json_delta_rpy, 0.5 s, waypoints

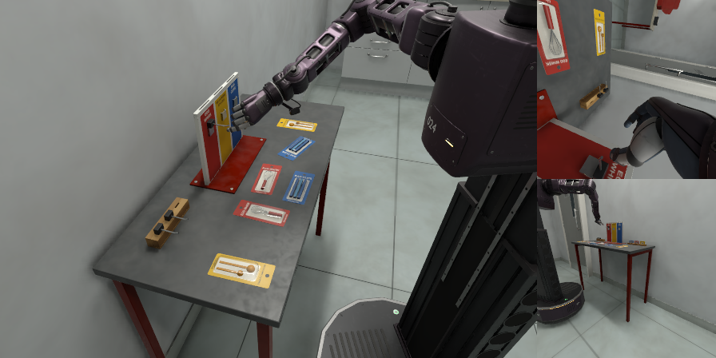R 477 -346 999, 78 -32 -54, 38 92 0, 23, tips 13 14 105, 12 64 105, 5 37 62, -8 34 55, -18 33 50. Base. Camera 454 470 1459, -6 -78 -62, -100 9 -1

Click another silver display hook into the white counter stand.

{"arm": {"position": {"x": 20.8, "y": 99.5, "z": -45.3}, "rotation": {"roll": -0.5, "pitch": 0.0, "yaw": 0.2}, "grip": 0.30, "thumb": {"thumb_x": 0.8, "thumb_y": -0.7, "thumb_z": -0.1}, "index": {"index_x": 0.1, "index_y": 0.2, "index_z": 1.0}, "middle": {"middle_x": 0.0, "middle_y": -0.1, "middle_z": -0.4}, "ring": {"ring_x": 0.0, "ring_y": 0.1, "ring_z": -1.6}, "little": {"little_x": 0.2, "little_y": 0.0, "little_z": 0.1}}, "base": {"forward": 0.0, "left": 0.1, "turn_left": 0.0}}
